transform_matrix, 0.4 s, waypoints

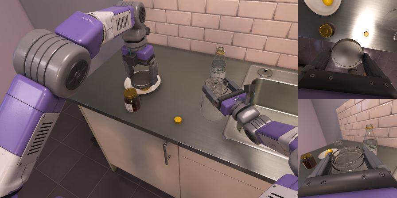R 669 -163 1068, 74 67 2, 67 -74 0, 82. L 569 84 1146, 0 0 -100, -17 -99 0, 89. Camera 59 -196 1594, 64 34 -69, 36 -93 -12
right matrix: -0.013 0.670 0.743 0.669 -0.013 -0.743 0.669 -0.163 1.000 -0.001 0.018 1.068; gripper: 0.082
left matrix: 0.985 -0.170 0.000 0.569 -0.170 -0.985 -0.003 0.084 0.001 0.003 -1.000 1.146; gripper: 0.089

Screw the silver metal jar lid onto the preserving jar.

right matrix: -0.014 0.670 0.742 0.665 -0.007 -0.743 0.670 -0.147 1.000 0.004 0.015 1.101; gripper: 0.072
left matrix: 0.985 -0.170 0.001 0.569 -0.170 -0.985 -0.003 0.084 0.001 0.003 -1.000 1.146; gripper: 0.079
